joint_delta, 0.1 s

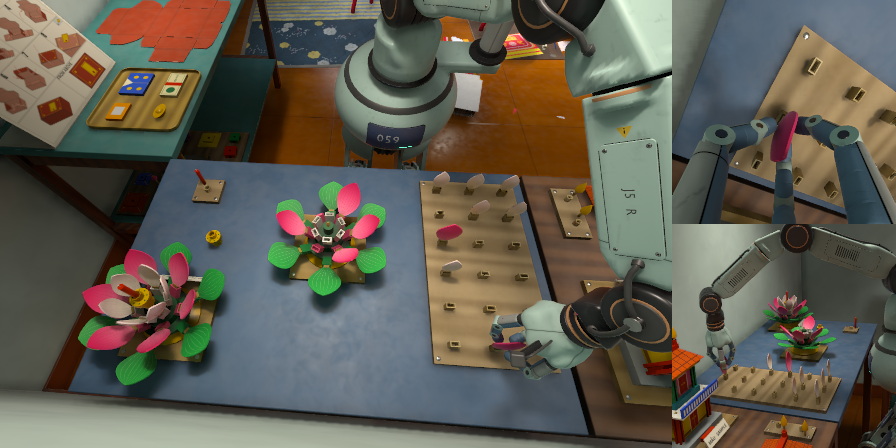R joints -22 54 69 -15 55 -150, 567 190 62, 0 -17 -98, -100 -1 0, 18, tips 0 -17 146, 15 9 147, -14 8 147. Torso joints 280. Base. Camera 687 -99 652, -50 -5 -86, -7 100 -1

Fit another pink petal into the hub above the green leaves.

R500500500500500500492t500504500i496497500m504497500 B500500500
